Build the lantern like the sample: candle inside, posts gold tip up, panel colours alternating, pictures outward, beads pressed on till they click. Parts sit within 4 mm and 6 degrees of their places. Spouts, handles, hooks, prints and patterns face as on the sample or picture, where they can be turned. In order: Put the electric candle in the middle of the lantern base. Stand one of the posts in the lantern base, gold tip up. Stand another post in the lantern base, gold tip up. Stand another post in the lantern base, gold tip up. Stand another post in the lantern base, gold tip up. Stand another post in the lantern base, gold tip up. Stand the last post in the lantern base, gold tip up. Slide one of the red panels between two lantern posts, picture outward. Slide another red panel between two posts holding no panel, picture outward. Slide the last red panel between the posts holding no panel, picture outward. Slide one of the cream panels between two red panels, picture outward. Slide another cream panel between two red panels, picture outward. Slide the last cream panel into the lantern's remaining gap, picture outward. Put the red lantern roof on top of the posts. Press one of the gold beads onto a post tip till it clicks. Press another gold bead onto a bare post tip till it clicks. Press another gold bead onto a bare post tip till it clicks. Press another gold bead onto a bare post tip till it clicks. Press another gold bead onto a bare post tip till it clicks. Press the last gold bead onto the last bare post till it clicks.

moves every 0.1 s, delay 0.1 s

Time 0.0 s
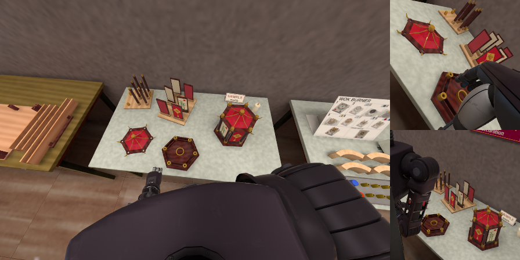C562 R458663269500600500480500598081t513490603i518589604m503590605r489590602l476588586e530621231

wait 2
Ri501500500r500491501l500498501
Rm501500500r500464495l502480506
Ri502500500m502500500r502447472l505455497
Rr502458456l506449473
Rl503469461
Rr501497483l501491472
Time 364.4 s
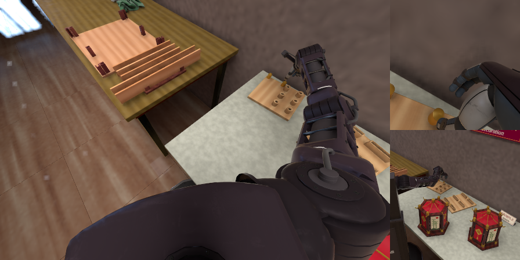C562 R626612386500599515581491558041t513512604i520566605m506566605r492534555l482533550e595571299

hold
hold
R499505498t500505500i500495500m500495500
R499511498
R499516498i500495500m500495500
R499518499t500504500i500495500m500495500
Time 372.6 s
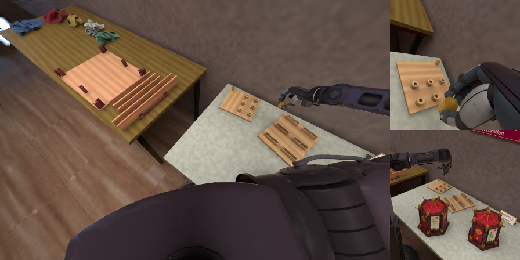C562 R604612343488599507483491598014t514523604i521551605m505550605r491536547l482535543e618534262

R485499470500479501500
R486500469500479500500
R487500469500479500500
R489500469500479500500
R490499469500479500500
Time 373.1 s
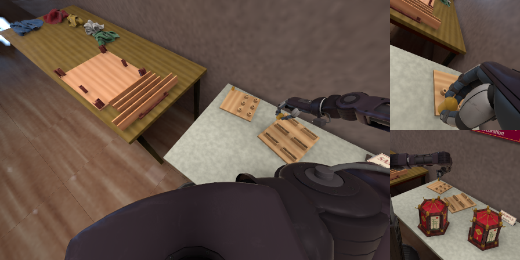C562 R597613327486599503449490586014t514523604i521551605m505550605r491536547l482535543e620535252

R490499469500479500500
R490500469500479500500
R491500469500480500500
R492500469500480500500
R492500468499480499500
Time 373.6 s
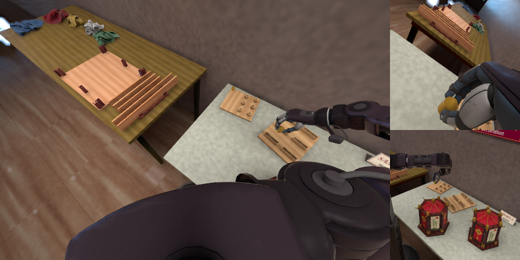C562 R592613311485599498422489562014t514523604i521551605m505550605r491536547l482535543e620535245

R493500468499479500500
R493499468500479500500
R494499468500480500500
R494500468500480500500e498492496
R494500468499480500500e498492497
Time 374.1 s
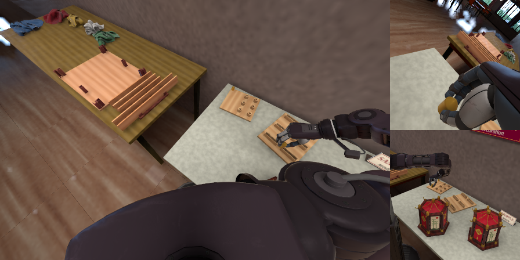C562 R589612294487599494405490530014t514523604i521551605m505550605r491536547l482535543e619533240

R494500468499480500500e499494495
R495500468500480500500
R495500468500479500500
R494501468500480500500
R494501468499480500500
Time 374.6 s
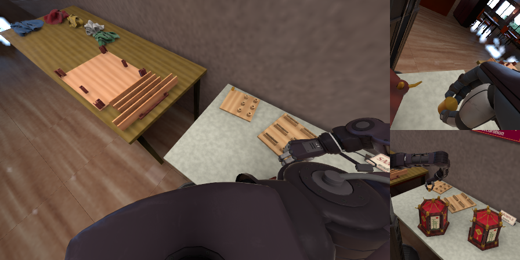C562 R587613277490599490401490494014t514523604i521551605m505550605r491536547l482535543e618530237

R494502469499480500500
R495504472500481500500
R495505475500483500500t499511496
R496506481500487500500
R497507488500491500500
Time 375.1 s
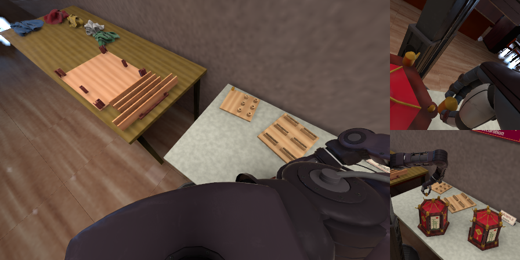C562 R585615262494599487408490462014t513524604i521551605m505550605r491536547l482535543e617527235

R498506495499494500500
R499504498
R499502500
hold
hold
